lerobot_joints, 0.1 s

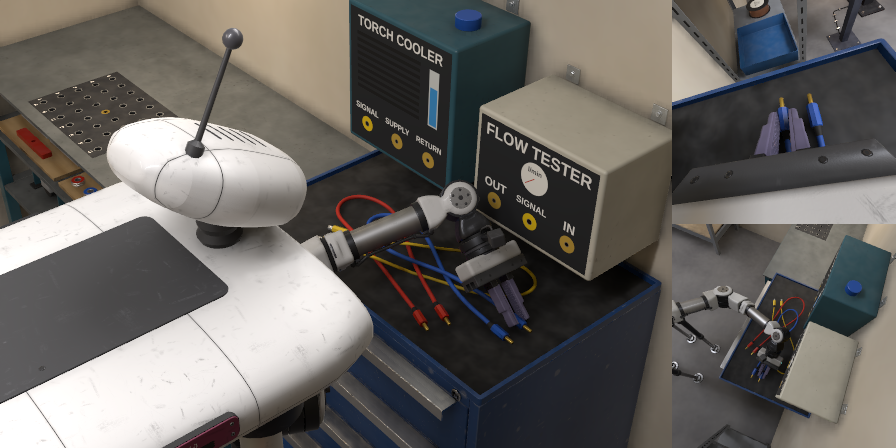R joints -64 73 75 90 62 87 68, 750 36 980, -5 -75 -66, -100 7 0, 14. Torso joints 665. Base. Camera -299 -837 2143, 49 65 -58, 79 -62 -2
{"j1.pos": -64.3, "j2.pos": 73.0, "j3.pos": 74.9, "j4.pos": 89.9, "j5.pos": 61.7, "j6.pos": 86.9, "j7.pos": 67.9, "grip.pos": 13, "t1.pos": 665.1, "forward.pos": 0.0, "left.pos": 0.0, "turn_left.pos": 0.0}

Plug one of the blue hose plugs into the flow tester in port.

{"j1.pos": -66.4, "j2.pos": 74.8, "j3.pos": 73.3, "j4.pos": 94.2, "j5.pos": 61.6, "j6.pos": 83.4, "j7.pos": 60.3, "grip.pos": 0, "t1.pos": 665.1, "forward.pos": 0.0, "left.pos": 0.2, "turn_left.pos": 0.0}
